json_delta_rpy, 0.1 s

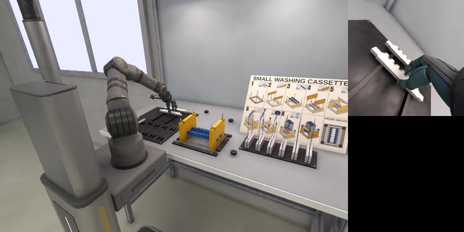R 580 162 23, 0 0 -100, 100 0 0, 20, tips 15 24 105, 18 57 106, 4 57 105. Base. Camera -356 -546 502, 74 55 -40, 56 -82 -8

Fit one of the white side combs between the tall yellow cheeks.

{"arm": {"grip": 0.07}}
